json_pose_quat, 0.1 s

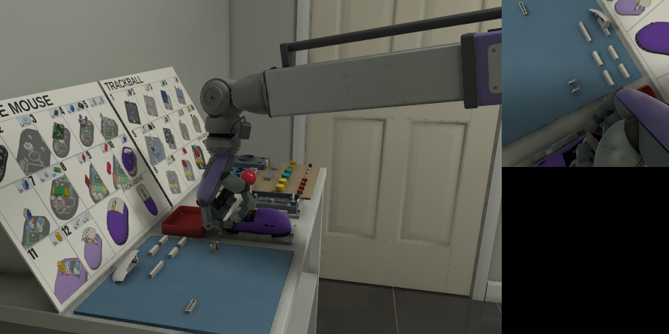R 744 58 27, -48 -29 -83, 55 64 -54, 0, tips 18 33 103, 18 64 105, 7 32 73, -8 29 67, -16 31 59. Base. Camera 338 726 371, 48 -83 -29, -87 -50 1
{"arm": {"position": [0.744, 0.058, 0.027], "rotation": [0.175, -0.356, -0.887, 0.236], "gripper": 0.000, "thumb": [0.018, 0.033, 0.103], "index": [0.018, 0.064, 0.105], "middle": [0.007, 0.032, 0.073], "ring": [-0.008, 0.029, 0.067], "little": [-0.016, 0.031, 0.059]}, "base": [0.000, 0.000, 0.000]}

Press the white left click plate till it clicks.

{"arm": {"position": [0.744, 0.057, 0.030], "thumb": [0.018, 0.035, 0.102], "index": [0.019, 0.059, 0.102], "ring": [-0.008, 0.028, 0.066]}}
